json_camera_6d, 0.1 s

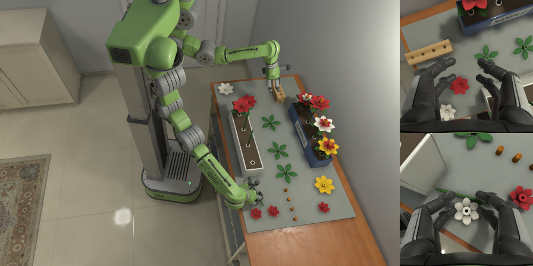R 262 288 1332, 47 10 88, 62 67 -41, 35, tips 18 -26 146, 18 25 146, -18 28 146, -18 -28 146. L 406 -254 1470, 32 56 77, -19 83 -52, 40, tips 18 28 147, 18 -28 147, -18 -28 147, -18 28 147. Base. Camera 1314, 2 -53 -85
{"right": {"position": [0.262, 0.288, 1.332], "rotation": [0.626, -0.737, -0.255, 0.620, 0.668, -0.411], "gripper": 0.035, "thumb": [0.018, -0.026, 0.146], "index": [0.018, 0.025, 0.146], "middle": [-0.018, 0.028, 0.146], "ring": [-0.018, -0.028, 0.146]}, "left": {"position": [0.406, -0.254, 1.470], "rotation": [0.928, -0.018, -0.373, -0.194, 0.830, -0.523], "gripper": 0.040, "thumb": [0.018, 0.028, 0.147], "index": [0.018, -0.028, 0.147], "middle": [-0.018, -0.028, 0.147], "ring": [-0.018, 0.028, 0.147]}, "base": [0.000, 0.000, 0.000]}

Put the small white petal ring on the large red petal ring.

{"right": {"position": [0.262, 0.276, 1.312], "rotation": [0.625, -0.738, -0.255, 0.620, 0.668, -0.412], "gripper": 0.035, "thumb": [0.018, -0.026, 0.146], "index": [0.018, 0.025, 0.146], "middle": [-0.018, 0.025, 0.146], "ring": [-0.018, -0.025, 0.146]}, "left": {"position": [0.406, -0.254, 1.470], "rotation": [0.927, -0.019, -0.374, -0.194, 0.830, -0.523], "gripper": 0.039, "thumb": [0.018, 0.028, 0.147], "index": [0.018, -0.028, 0.147], "middle": [-0.018, -0.028, 0.147], "ring": [-0.018, 0.028, 0.146]}, "base": [0.000, 0.000, 0.000]}
